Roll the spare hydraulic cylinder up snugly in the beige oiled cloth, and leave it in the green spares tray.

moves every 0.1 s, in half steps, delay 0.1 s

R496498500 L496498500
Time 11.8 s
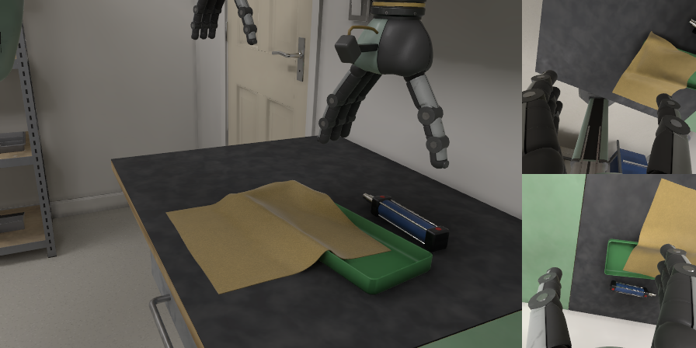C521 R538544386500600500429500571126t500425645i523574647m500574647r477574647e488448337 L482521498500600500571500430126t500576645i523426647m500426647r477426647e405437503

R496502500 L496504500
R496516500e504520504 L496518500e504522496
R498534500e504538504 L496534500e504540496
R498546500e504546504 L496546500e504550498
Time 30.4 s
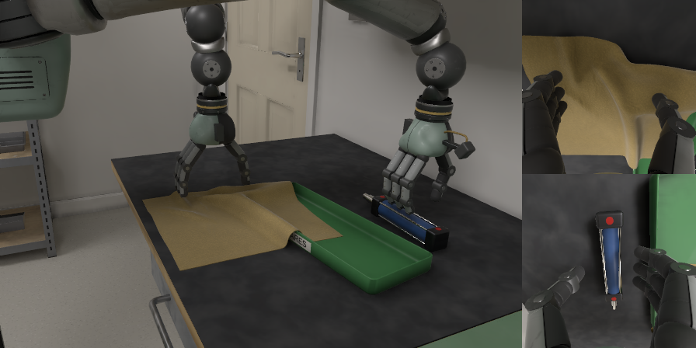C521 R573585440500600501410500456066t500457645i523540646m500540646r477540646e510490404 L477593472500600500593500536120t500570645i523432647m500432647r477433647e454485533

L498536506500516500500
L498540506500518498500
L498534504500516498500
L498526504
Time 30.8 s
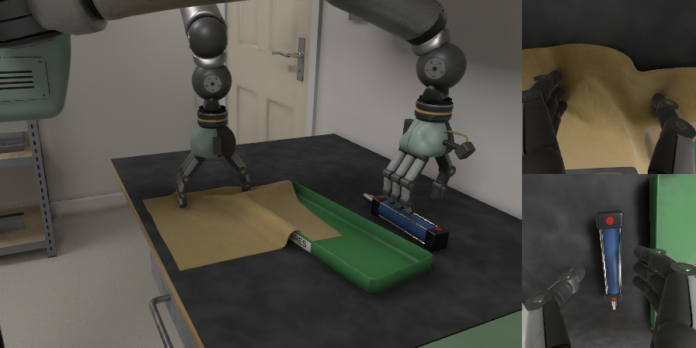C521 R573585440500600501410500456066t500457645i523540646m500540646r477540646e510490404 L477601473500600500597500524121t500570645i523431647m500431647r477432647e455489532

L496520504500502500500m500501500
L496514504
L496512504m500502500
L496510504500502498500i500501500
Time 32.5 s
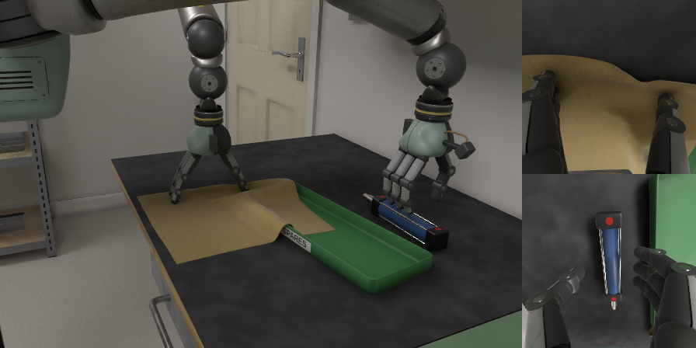C521 R573585440500600501410501456066t500457645i523540646m500540646r477540646e510490404 L472601483499600499595501530126t500578644i523424647m500425647r477423647e451489543

L476514545502496498500t500498500i500502500r500503500
L478514545502496498500
L476514547504496498500t500497501i500503501m500501500
L476514545504496498500t500497501m500502500r500502500
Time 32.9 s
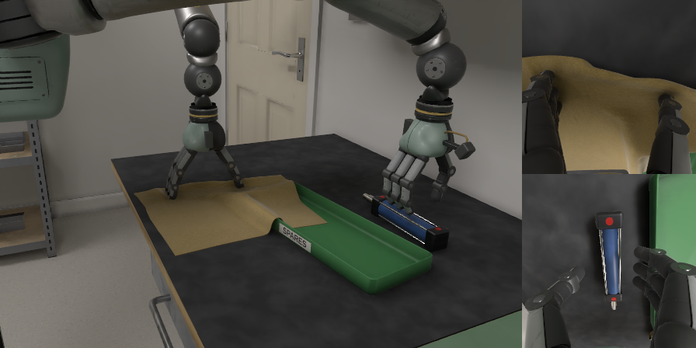C521 R573585440500600501410501456066t500457645i523540646m500540646r477540646e510490404 L470601489500600498594501534126t500578644i523424646m500424646r477425646e447489550

L478514539504496500500i500504501
L485512527t500497501m500503500
L489512519t500496502i500504502r500501501
Li500504502r500501501
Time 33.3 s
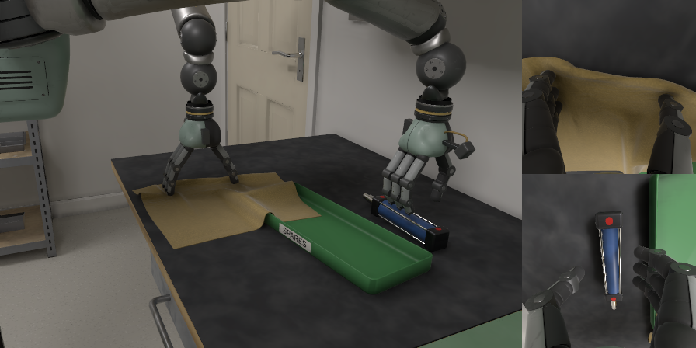C521 R573585440500600501410501456066t500457645i523540646m500540646r477540646e510491405 L467601493500600499593501536126t500578644i523424646m500425646r477426646e445489553

Lt500495502i500505502m500503501
Lt500495502
L498498502500500500500m500503502
L498492500502500500500i500506502r500502501
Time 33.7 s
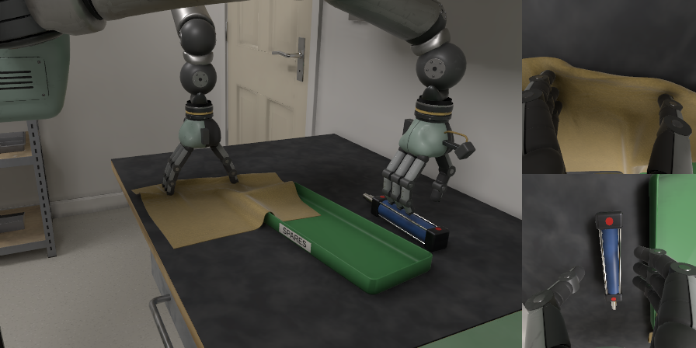C521 R573585440500600501410500456066t500457645i523540646m500540646r477540646e510491405 L467601494499600499593501536126t500576644i523426646m500426646r477426646e445489553

L498482500502500498500t500495502i500505502m500501501r500501501
L502462502t500499501i500500501m500499500r500499500
L514456507500504498500t500502500i500497500
L531470518500508500500i500497499
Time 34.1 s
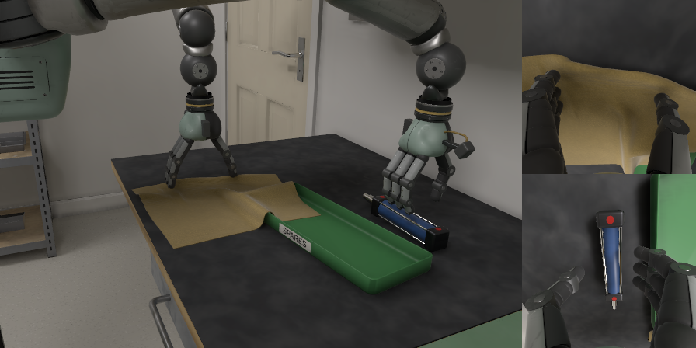C521 R573584440500600501410500456066t500457645i523540646m500540646r477540646e510490404 L470594495500600500594500534126t500575646i523427648m500426647r477426647e444485553

L545486524500508500500t500502499
L551494526500508500500
L539496522500508500500
L517498511
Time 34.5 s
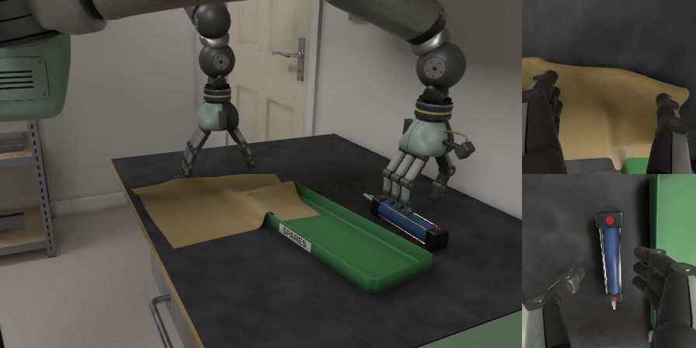C521 R573585441500600501410500456066t500457645i523540646m500540646r477540646e510490404 L479593499500600499596500529126t500576645i523426647m500426647r477426647e443483553

L502498502
hold
hold
hold
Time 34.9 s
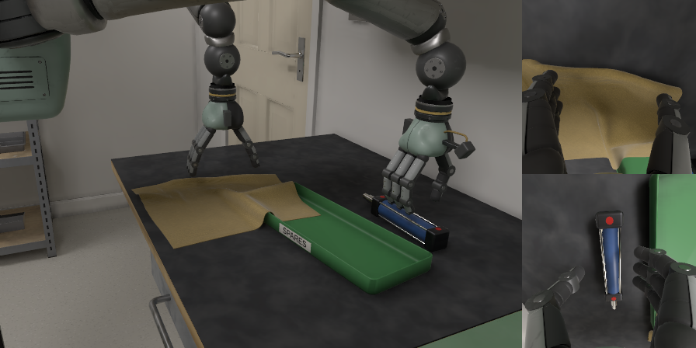C521 R573585440500600501410500456066t500457645i523540646m500540646r477540646e510490404 L480592500500600500596500529126t500576645i523426647m500426647r477426647e444483553

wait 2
L496500500
hold
L498500502
hold
L498502500
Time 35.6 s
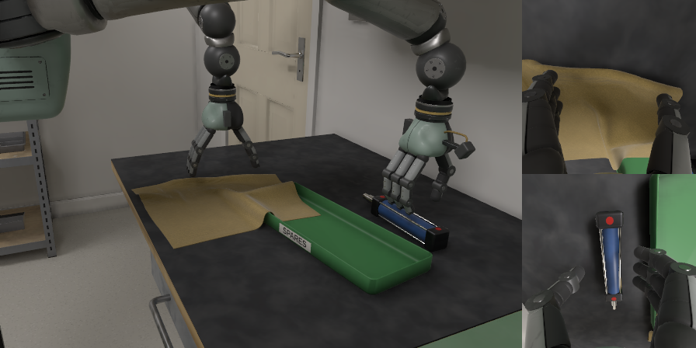C521 R573585440500600501410500456066t500457645i523540646m500540646r477540646e510490404 L480593500500600500596500529126t500576645i523426647m500426647r477426647e444483553

L500518496
L502534494
L507540486
L509538476
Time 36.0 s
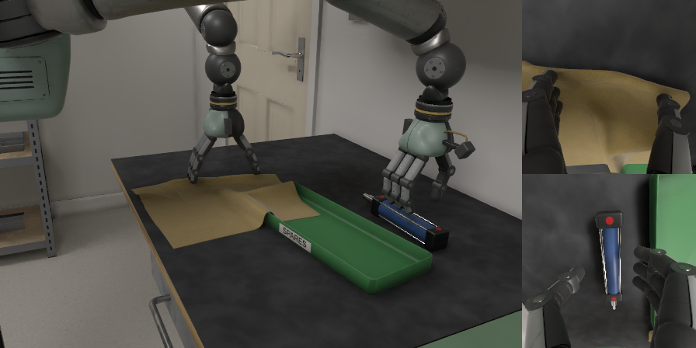C521 R573585440500600501410500456066t500457645i523540646m500540646r477540646e510490404 L481599498500600500596500529126t500576645i523426647m500426647r477426647e446488551

L511530473
L509524470
L512520465r500502501
L516514455t500498501i500503501m500503501r500504501
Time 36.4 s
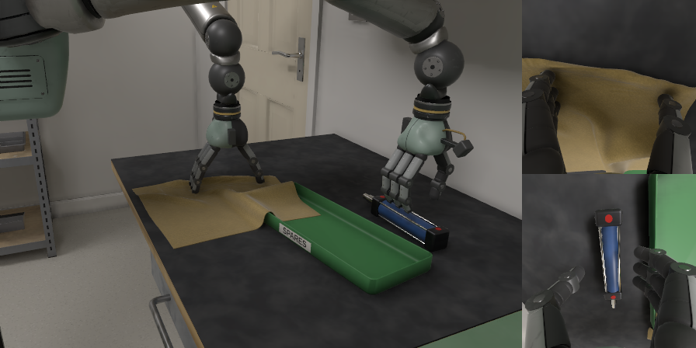C521 R572584441501600500410501456066t500457645i523540646m500540646r477540646e510491405 L483601494500600501596500528126t500578644i523423646m500423646r477423645e449490546

L518508451
L516508451t500496502i500505502m500504502r500506502
L514508457t500495502m500504502
L514506459i500505502m500505502r500505502
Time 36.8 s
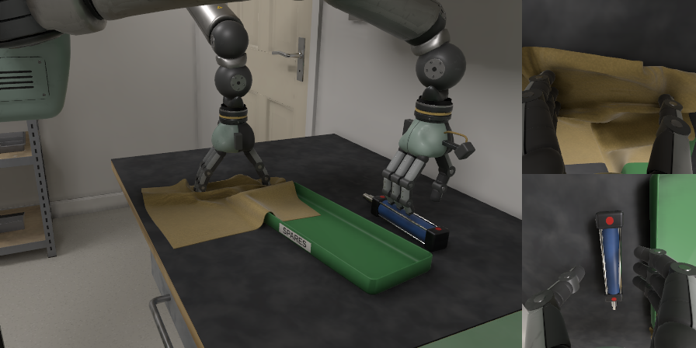C521 R573585440500600501410500456066t500457645i523540646m500540646r477540646e510491404 L487601485499600501596501528126t500578644i523424646m500424646r477424645e453492539

L509506470r500506503
Lt500495503i500505502m500505502
Lt500496502
Lt500496502
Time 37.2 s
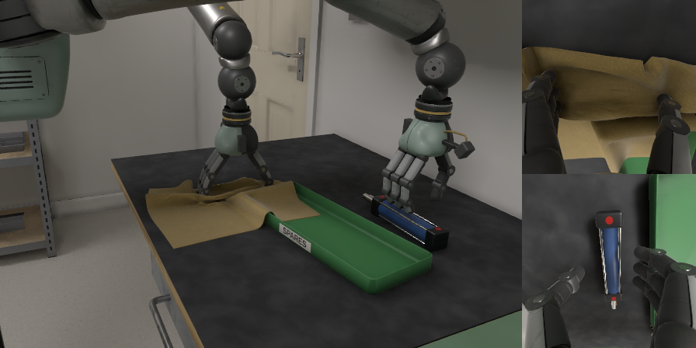C521 R573584441500600500410501456066t500457645i523540646m500540646r477540646e510491404 L488601483499600500596500528126t500576645i523426646m500426647r477425646e454492536

Lm500504501r500505502
L498496500500500500500t500496502
L498486500500500498500r500506502
L496476504t500497501i500501500m500501500r500502500
L495466514500496498500t500501499i500498499m500498499r500498499
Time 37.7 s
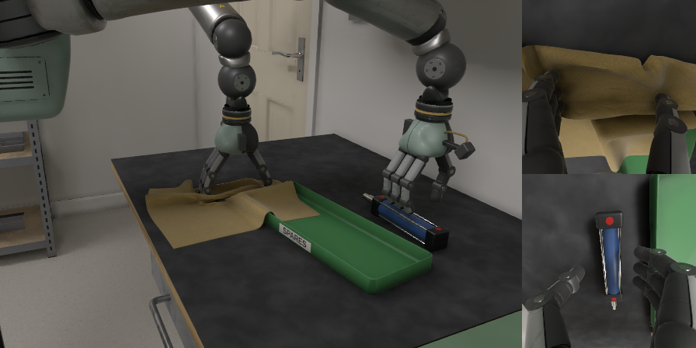C521 R573585440500600501410500456066t500457645i523540646m500540646r477540646e509491404 L488599482500600500596500528126t500573646i523429648m500429647r477430648e453490537

L495466524500492500500t500503498i500497499m500497499r500496498
L497484528498492500500
L499504526498492500500t500502499
L497520516r500499500
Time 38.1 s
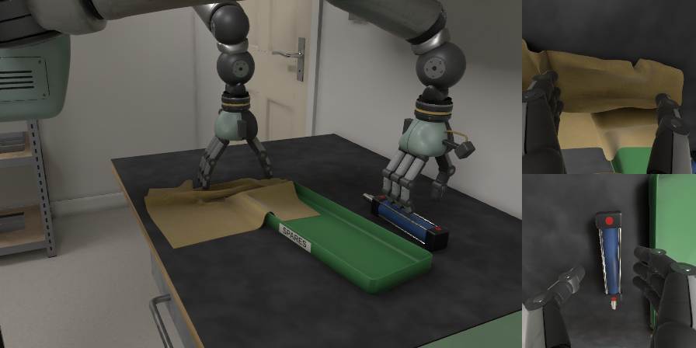C521 R573584440500600501410501456066t500457645i523540646m500540646r477540646e510490404 L488595487500600500594500533126t500575645i523426647m500427647r477427646e451488542

L498526504
L498526500
L498520500
L496510502
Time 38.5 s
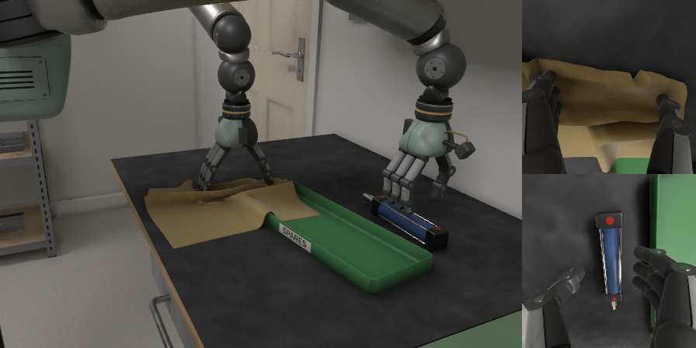C521 R573585440500600501410500456066t500457645i523540646m500540646r477540646e510490404 L488600488500600500594500534126t500576645i523426647m500426646r477426647e452492542

L496502502
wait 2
L496506502
L496512506
L489514515
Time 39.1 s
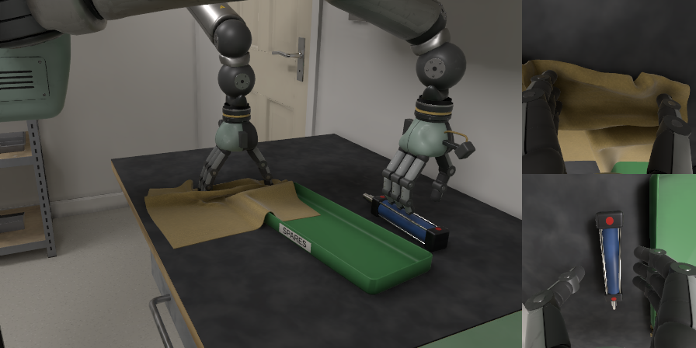C521 R573585440500600501410501456066t500457645i523540646m500540646r477540646e510490404 L488601488500600499594500534126t500576645i523425646m500426646r477426646e452492542

L483514529502498500500
L478514543502498500500t500499501
L476514549i500502501
L476514549502498500500t500496502i500503501m500501501
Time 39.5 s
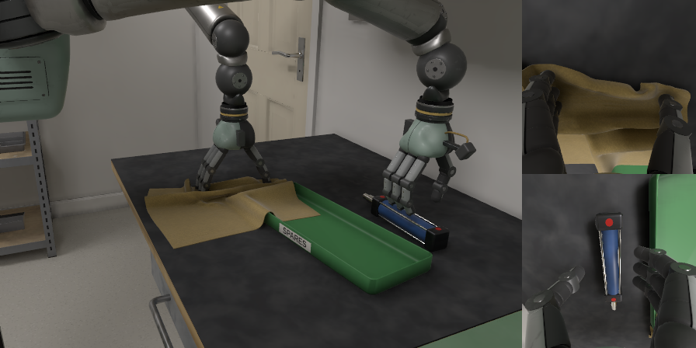C521 R573585440500600501410501456066t500457645i523540646m500540646r477540646e510491404 L485601494500600499594500535126t500579643i523424646m500425646r477425646e449492548

L476514549
L474514549t500494503i500505502r500502501
L474514549502500500500t500494503
L474514551502498500500t500493503i500506502m500503501
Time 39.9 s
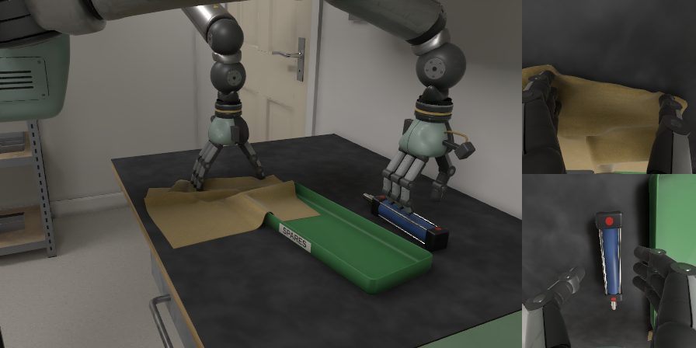C521 R573585440500600501410501456066t500457645i523540646m500540646r477540646e510491404 L482601501500600498593501537126t500579644i523424645m500424646r477425646e444492555

L474516551t500493503m500504502
L474516551504498500500t500493503i500506503r500502501
L474516551t500493503i500506503r500503501
L472516551t500493503
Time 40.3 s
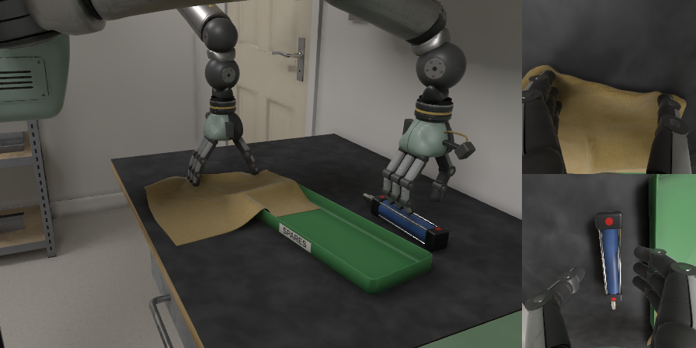C521 R573585440500600501410501456066t500457645i523540646m500540646r477540646e510491404 L478601509500600499592500539126t500577645i523424646m500424646r477425646e439491561

L471516553504500500500i500507503m500505502
L476516543t500493502
L483518527502500500500i500507503
Lm500504501
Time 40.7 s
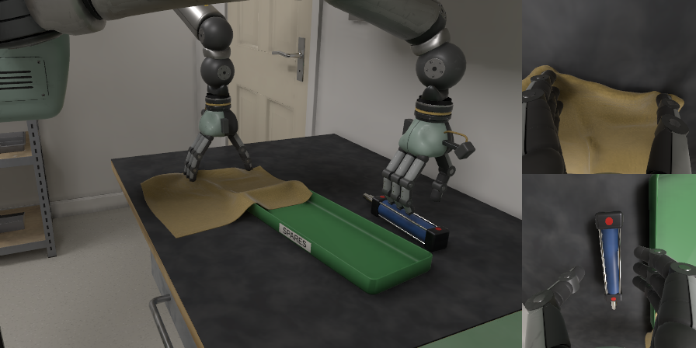C521 R573585440500600501410501456066t500457645i523540646m500540646r477540646e510491405 L476601515500600498592500540126t500575645i523425646m500425647r477427647e435491566

Li500507503
hold
R484498505t500503500i500496500m500496500r500496500 Lm500505501r500501500
R462496508t500505500i500495500m500495500r500495500 Li500508502
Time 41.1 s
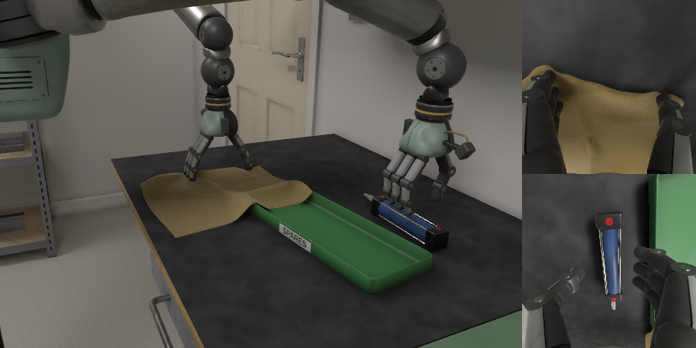C521 R572585440500600501410500456065t500458645i523540646m500540646r477540646e510490403 L476601515500600498592500540126t500575645i523425646m500426646r477427647e435491566

R433494513t500505500i500495500m500495500r500495500 Li500508503
R407494518t500505500i500495500m500495500r500495500 Lr500500501
R391494521t500505500i500495500m500495500r500495500 Lt500494503i500509503m500503502
R389494521t500505500i500495500m500495500r500495500
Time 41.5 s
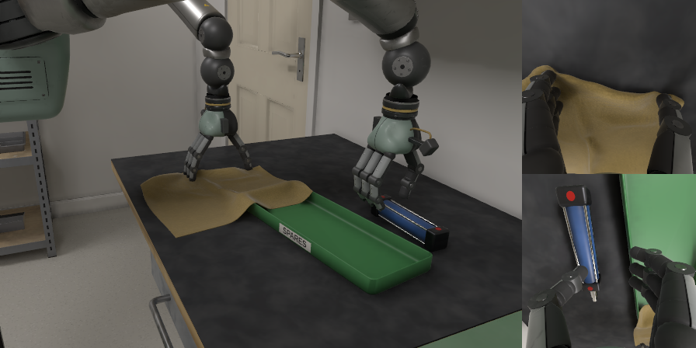C521 R554584443501600501410501456053t500463645i523534646m500534646r477534646e508486390 L476601515500600498592500540126t500575645i523425646m500427646r477427647e435491566

R389494521498502502500t500505500i500495500m500495500r500495500 Li500509503
R387494521t500505500i500495500m500495500r500495500e495492480
R387496521t500505500i500495500m500495500r500495500e495490482 Lr500499499
R387496521500500502500t500505500i500495500m500495500r500495500 Lt500495502m500502501
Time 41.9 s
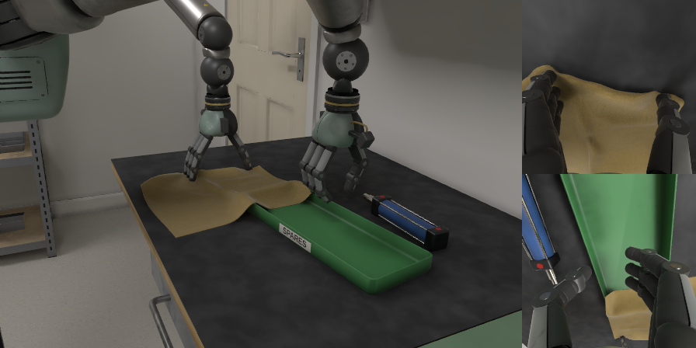C521 R530584448501600500410501457042t500468645i523528646m500528646r477528646e507484383 L476601515501600498592500539126t500575645i523426646m500427647r477427647e435491566

R389496521t500506500i500495500m500495500r500495500 Li500509504
R391496521t500506500i500495500m500495500r500495500
R389496521t500506500i500496500m500496500r500496500
R389496521t500506500i500496500m500496500r500496500e503494526 Lm500501500r500499499
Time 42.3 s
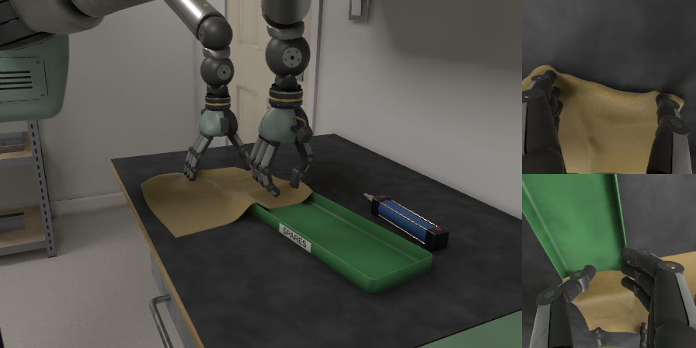C521 R506583452501600500410501457030t500474645i523523646m500523646r477523646e507484384 L476601515500600498592500539126t500575645i523425647m500427647r477426647e435491566

R389496519500502502500t500506500i500496500m500496500r500496500e502492536
R389494521t500506500i500496500m500496500r500496500
R389496525t500506500i500496500m500496500r500496500 Lr500500501
R392500529498500502500t500506500i500496500m500496500r500496500 Lt500496502r500500501
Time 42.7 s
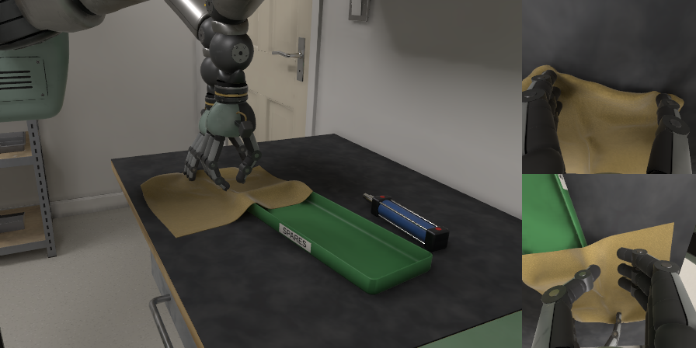C521 R482582456501600501409501458019t500481645i523518646m500518646r477518646e508482395 L476601515500600499592500539126t500575645i523425647m500427647r477425646e435491565

R394506537t500506500i500496500m500496500r500496500 Li500510503
R400510547t500506500i500496500m500496500r500496500e491504608 Lm500500501
R407514558t500506500i500496500m500496500r500496500e480508617
R415520566t500506500i500495500m500495500r500495500e474518617
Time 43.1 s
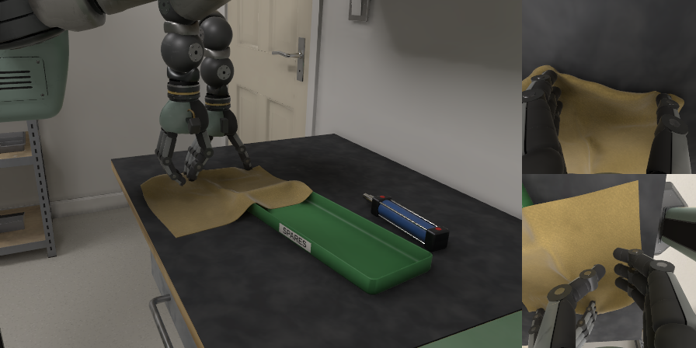C521 R460585466501600500409501458008t500487645i523514646m500514646r477514646e506483419 L476601515500600499592500539126t500575645i523426646m500427647r477426647e435491565

R421522570t500506500i500495500m500495500r500495500e467524613 L489518514
R424524576t500505500i500495500m500495500r500495500e459526608
R435522569i500495500m500495500r500495500 Lm500499499r500500499
R449518554i500495500m500495500r500495500 Lt500496501
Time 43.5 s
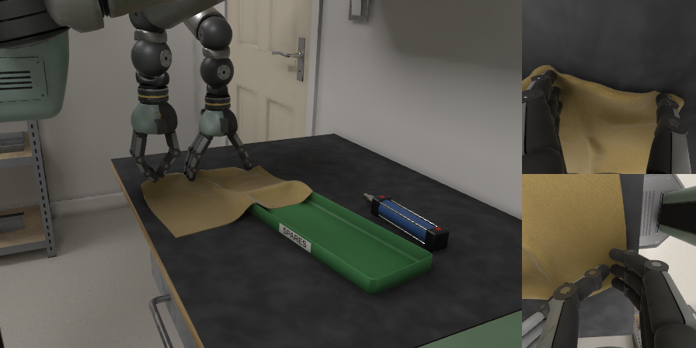C521 R444590482500600500409500458000t500493645i523508647m500509647r477508647e497488443 L475601515500600498592500539126t500575645i523426647m500427647r477426647e435491566

R468510535t500504498i500499499m500498499r500499499
Rt500507497i500498499m500497498r500498499
R498500502t500505498i500500499m500498499r500500499
Rm500497499 Lr500500501
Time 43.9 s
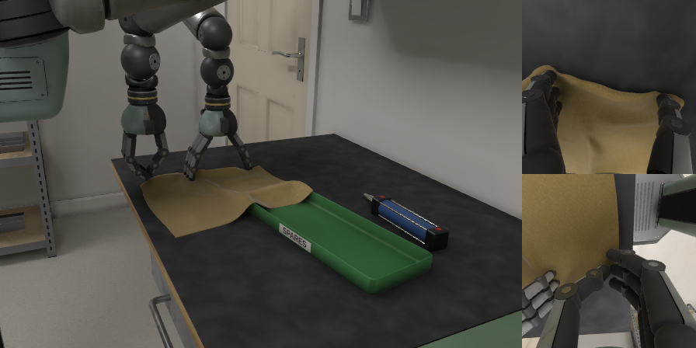C521 R441591486500600500409501458000t500495645i523505646m500509647r477505646e494490448 L476601515500600498592500540126t500576645i523426646m500426647r477426646e435491565

hold
hold
Lm500499500
R500502502i500500501r500500501 Lt500496502
R502502502
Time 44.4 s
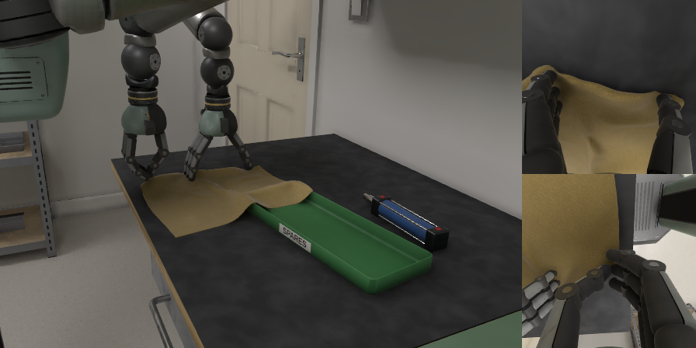C521 R441592486500600501409501458000t500495645i523506646m500509647r477506646e495490448 L475601515500600498592500540126t500576645i523426646m500426647r477426647e435491565

hold
Li500509504
hold
R498502502 Lr500501499
R498518504 Lm500499499
R500534504
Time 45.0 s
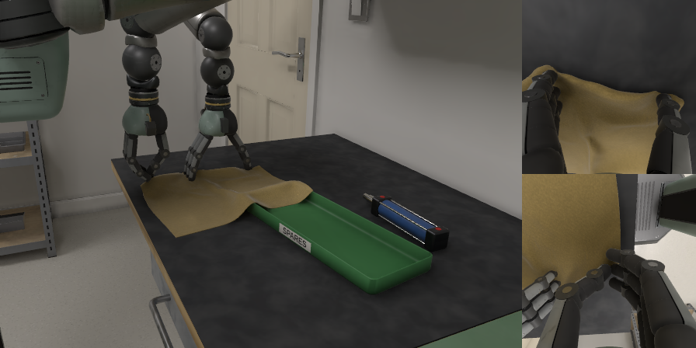C521 R441592486500600501409501458000t500495645i523506646m500509647r477506646e495492448 L476601515500600498592501540126t500575645i523426647m500426647r477426647e435491565

R500542504 Li500509503r500499500
R500542504500502500500t500508497i500498499m500494498r500498499
R500532504t500518490i500492496m500489495r500492496 Lm500499500
R498524502t500524485i500487494m500483493r500487494
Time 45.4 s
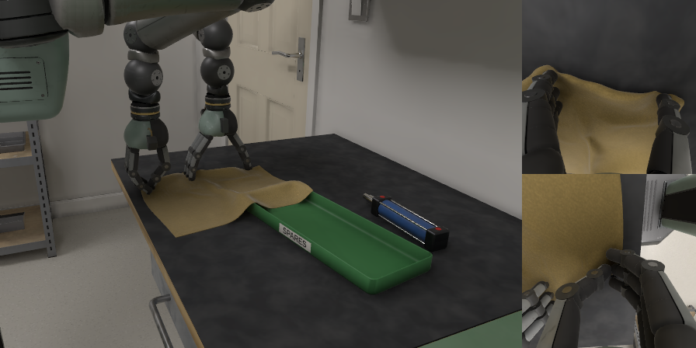C521 R441600487500600500409500458000t500497644i523505646m500509647r477505646e494496449 L475601515500600499592500540126t500576645i523426647m500426646r477426646e435491565

R498518502t500523485
R498510502t500521486i500494497r500494497
hold
hold
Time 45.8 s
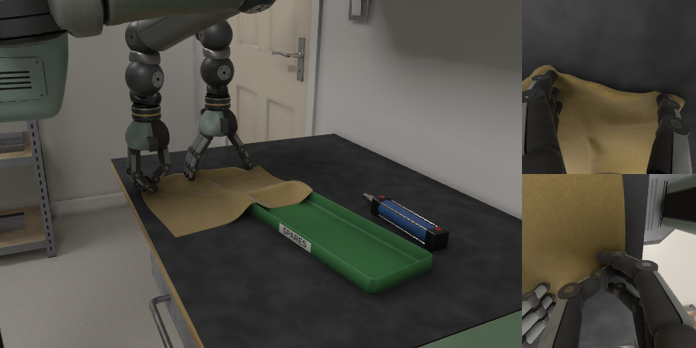C521 R442600487500600501409500459000t500501642i523493641m500512646r477493641e495497449 L475601515500600499592500540126t500576645i523426647m500425646r477426646e435491565

Rt500519487 L489518514i500508503m500501501
R492510508 L487516519
R489510515 L485516525
R483512529 L480516537
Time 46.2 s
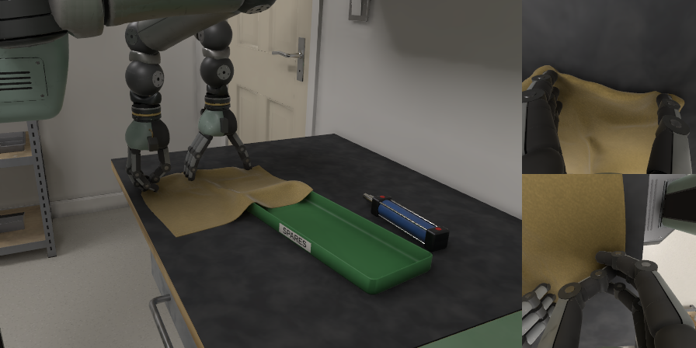C521 R442600487500600500409500458000t500501642i523493640m500512646r477493640e494497450 L475601516500600499592500540126t500576645i523426647m500425647r477426646e434491566

R476512543 L476516547m500502500
R474510551 L473516553
R473510553 L471516553
R476510549502500500500 L474516551
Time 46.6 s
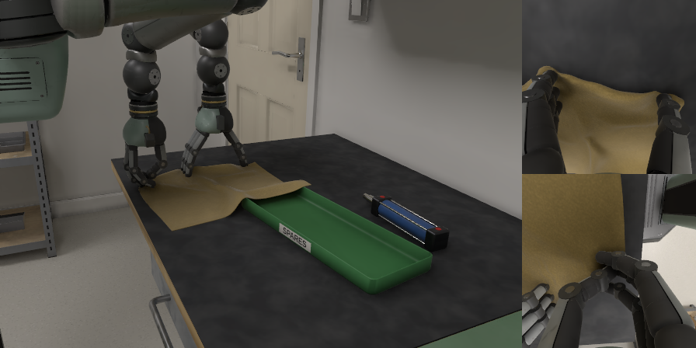C521 R438600495500600499409500458000t500502641i523493640m500512646r477493640e489498456 L472601523500600498592500540126t500576645i523426647m500426646r477426646e429491571

R476510547m500480493 L474516549
R476510547 L474516549i500508502
R476510547 L474516549
R476510549 L474516551
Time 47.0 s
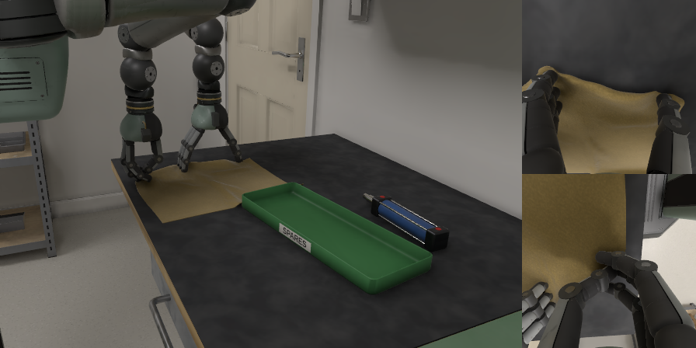C521 R434600503500600499409500458000t500502641i523493640m500512647r477493640e484498461 L468601531500600499592500540126t500576645i523427646m500426646r477426646e422491576

R476510549 L474516551i500507503m500501501
R476512547 L474516549i500506503
R478512545 L474516547
R482510533 L480516535
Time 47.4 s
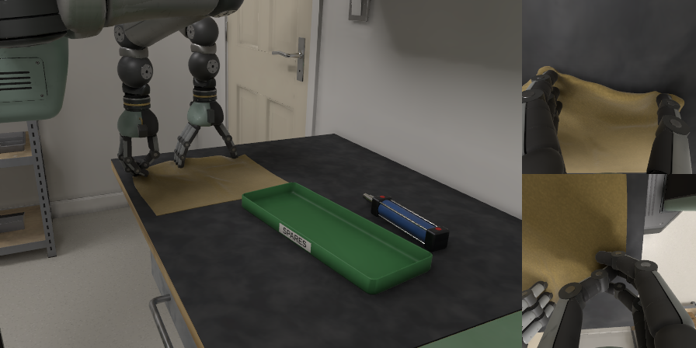C521 R430600511500600499409500458000t500502641i523493640m500512646r477493640e478499466 L465601539500600499592500540126t500576645i523426647m500426647r477426646e416491580

hold
Lr500501501
Li500507503
R494510508t500517488i500501500m500483494r500501500 L489514512m500502501
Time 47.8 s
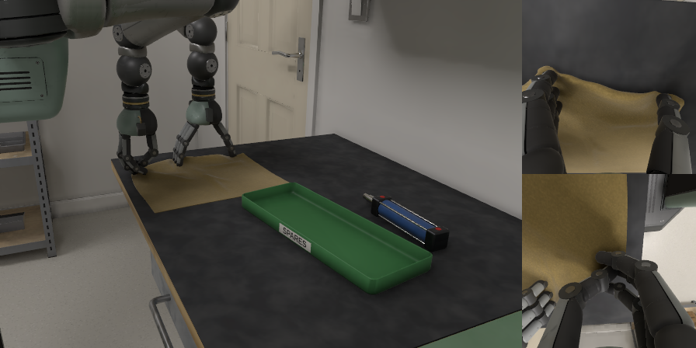C521 R430600512500600500409500458000t500502641i523493640m500512647r477493640e478499467 L464601540500600499592500540126t500575645i523426647m500425647r477426647e415491581

R496502506t500504496i500512504m500491497r500512504 L494506508
R498492502t500478504i500531507m500512501r500531507 L496494502
R498488498t500464505i500542506m500524500r500542506 L498484500i500506502m500502500
R498482496t500460504i500532503r500532503 L500476496t500497500i500503500r500502499
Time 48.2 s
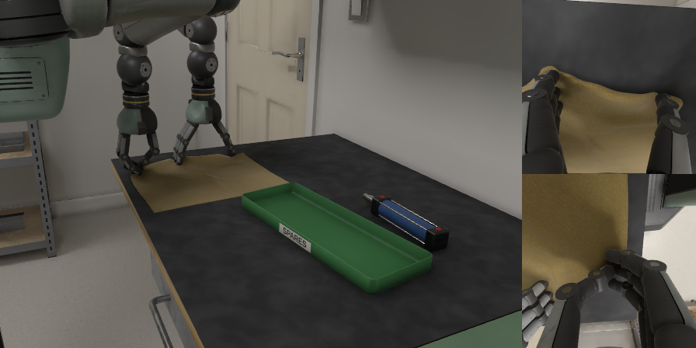C521 R430599513500600500409500458016t500488644i523519647m500522647r477519647e478498467 L464600541500600499592501540126t500573646i523431649m500427647r477426647e415490581

R500470494i500521500m500520499r500521500 L502466494t500497499i500501498m500504499r500505499
R504458492t500482499i500511499m500510499r500511499 L508456498502500500500t500495499i500503498m500507500r500507500
R513442489e507440486 L528452509t500492499i500506499m500509500r500509500e504470490
R525432485e511426475 L553452523t500491499i500508499m500510500r500510500e517470483
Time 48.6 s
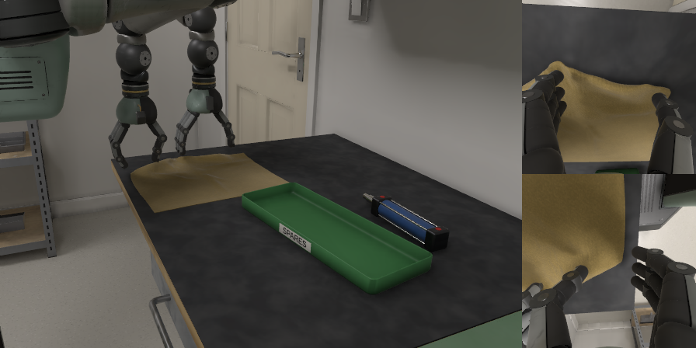C521 R431590512500600500409500458063t500459645i523540647m500540647r477540647e480491464 L467591542500600500592500539114t500567646i523436647m500435647r477434647e414485580

R553448473e534450456 L576468534500498500500t500491499i500510499m500510499r500511499e533482476
R578472458 L594486541t500493499i500510499m500510499r500511499
R592490452 L600498543502498500500t500494500i500510500m500510500r500510500
R594498450 L600500543502498500500t500494500i500511500m500510500r500510500
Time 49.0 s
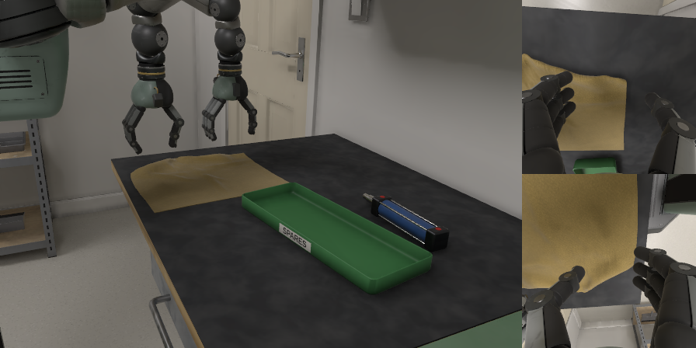C521 R446582504500600500409500458066t500457645i523541647m500541646r477541647e490483451 L486587550500600500591501541093t500558645i523448646m500448646r477448646e424483573

R592502450 L598498543t500493500i500511500m500511500r500511500
R591502450 L592498542500498498500t500491500i500512500m500512500r500512500
R592502450 L576498534t500491500i500511500m500512500r500512500
R592502450e532490425 L555500523502498498500t500490500i500505500m500505500r500505500
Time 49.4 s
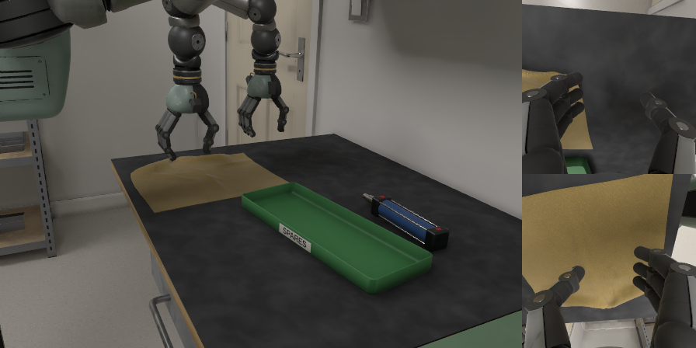C521 R467582493500600500409500458066t500457645i523541647m500541646r477541647e500482434 L506587559499600499591501542071t500550645i523461647m500461647r477462646e437487563

R592502450 L527498511t500490500i500505500m500505500r500504500
R592502450 L506498502t500490500
R590502452500498498500 L498498500t500495500i500501500m500501500r500501500
R590502452 Lt500490498i500507499m500507499r500507499
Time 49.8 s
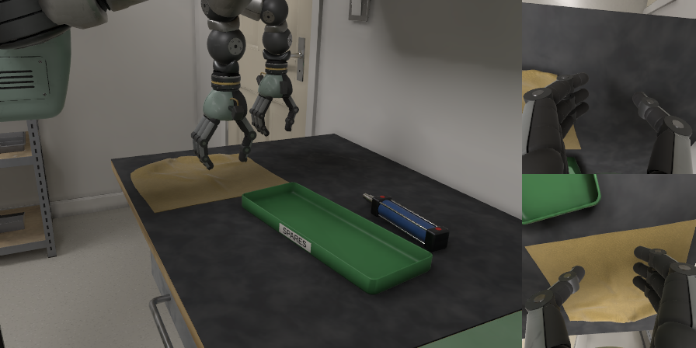C521 R488583483500600500409500458066t500457645i523541647m500541646r477541647e506481418 L510587561500600500591500542057t500540645i523465647m500465647r477465646e439488560

R594502452 Lt500499500i500501500m500501500r500501500
R592502452 Lt500497500
R592502452
R592500452
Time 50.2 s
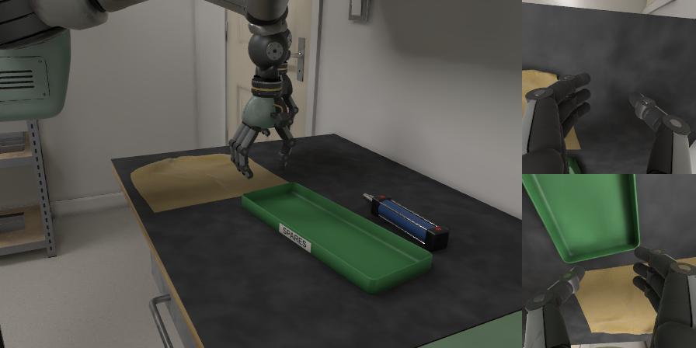C521 R509583472500600500409500458066t500457645i523541647m500541646r477541647e508482404 L510587561500600500591500542052t500536645i523467646m500467647r477466646e439488560

R592500452 Li500499500
R592502450
R592502452502500498500
R592502452
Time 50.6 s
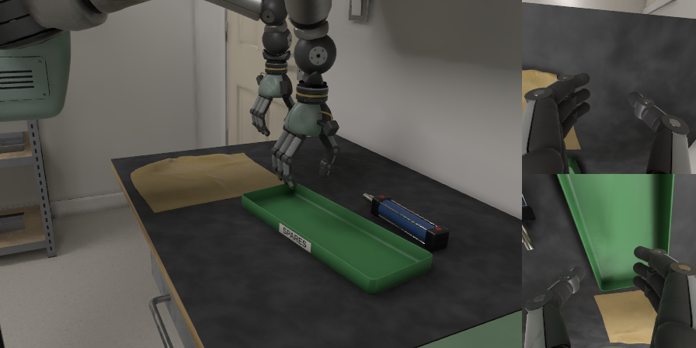C521 R532584460500600500409500458066t500457645i523541647m500541646r477541647e508483396 L510587561500600500591500542051t500536645i523466646m500467647r477466646e439488560

R592500452
R592500452
R590502454
R592502454
